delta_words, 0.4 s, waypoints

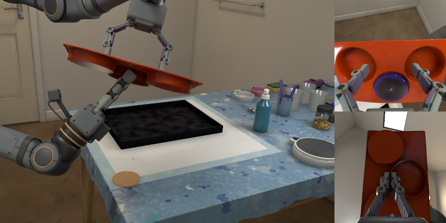R -76 201 690, 64 -67 37, -12 39 92, 3. L -65 174 690, -19 84 -50, -97 -24 -3, 104. Camera 531, 2 37 93, 100 -5 0

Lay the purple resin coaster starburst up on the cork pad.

R right 0 tipaway 0 close 3 L right 2 down 1 away 44 tipnear 12 ccw 3
